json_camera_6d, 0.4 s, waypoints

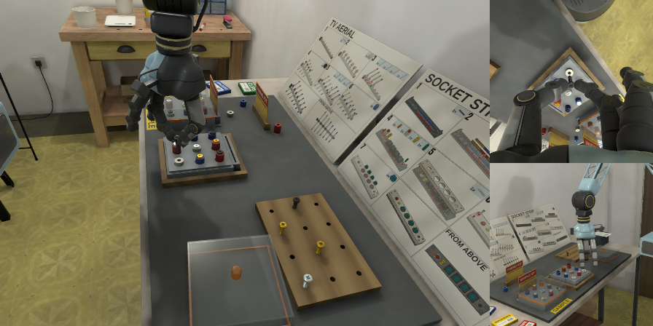R -143 -61 640, -12 76 63, -86 -40 32, 9, tips 0 -18 175, 30 95 176, 0 15 177, -30 95 176. Camera 483, 7 -79 -61
{"arm": {"position": [-0.143, -0.061, 0.640], "rotation": [-0.496, 0.508, -0.704, -0.860, -0.398, 0.319], "gripper": 0.009, "thumb": [0.000, -0.018, 0.175], "index": [0.030, 0.095, 0.176], "middle": [0.000, 0.015, 0.177], "ring": [-0.030, 0.095, 0.176]}}

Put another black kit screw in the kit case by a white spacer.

{"arm": {"position": [-0.144, -0.047, 0.652], "rotation": [-0.498, 0.506, -0.704, -0.859, -0.398, 0.322], "gripper": 0.000, "thumb": [0.000, -0.012, 0.173], "index": [0.030, 0.096, 0.176], "middle": [0.000, 0.005, 0.174], "ring": [-0.030, 0.096, 0.176]}}
